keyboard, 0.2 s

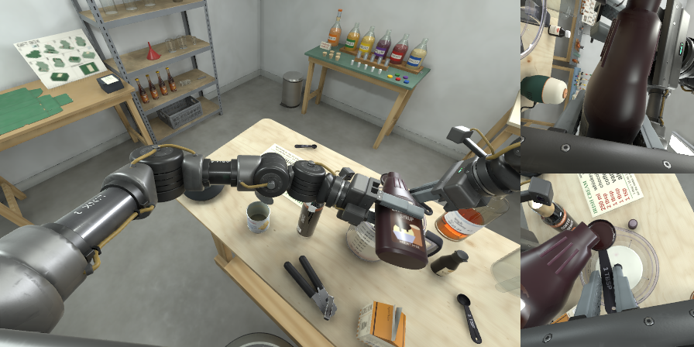R 341 407 293, -32 88 35, 76 2 65, 17. L 284 387 220, 89 1 -47, 0 -100 -3, 52. Base. Head 5 49. Camera 693, 0 75 66, 100 0 0

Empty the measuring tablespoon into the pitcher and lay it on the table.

R> x4 L> d1 f6 i3 l1 x5
